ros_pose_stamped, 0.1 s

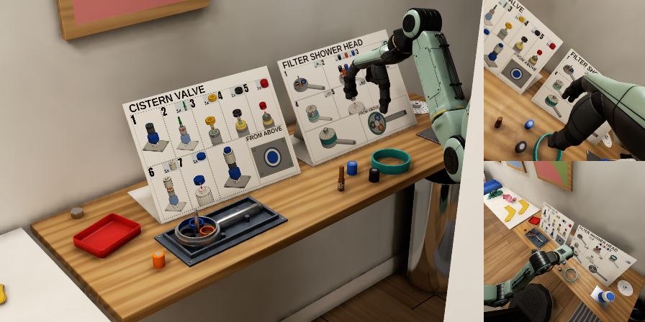R 556 -229 210, 7 -2 -100, 99 -15 7, 90, tips 20 1 149, 30 108 150, 8 112 150, -13 48 80. Base. Camera -368 1170 908, 62 -63 -46, -73 -69 -4
pose: {position: {x: 0.5559, y: -0.2290, z: 0.2098}, orientation: {x: 0.758, y: 0.651, z: 0.019, w: 0.029}}
gripper: {position: 0.0900}
thumb: {thumb_x: 0.0197, thumb_y: 0.0010, thumb_z: 0.1487}
index: {index_x: 0.0303, index_y: 0.1084, index_z: 0.1501}
middle: {middle_x: 0.0080, middle_y: 0.1118, middle_z: 0.1498}
ring: {ring_x: -0.0135, ring_y: 0.0483, ring_z: 0.0797}
base: {forward: 0.0000, left: 0.0000, turn_left: 0.000}

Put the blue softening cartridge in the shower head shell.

pose: {position: {x: 0.5620, y: -0.2189, z: 0.1648}, orientation: {x: 0.793, y: 0.606, z: 0.037, w: 0.050}}
gripper: {position: 0.0716}
thumb: {thumb_x: 0.0197, thumb_y: 0.0110, thumb_z: 0.1487}
index: {index_x: 0.0303, index_y: 0.0974, index_z: 0.1501}
middle: {middle_x: 0.0080, middle_y: 0.1008, middle_z: 0.1498}
ring: {ring_x: -0.0135, ring_y: 0.0483, ring_z: 0.0796}
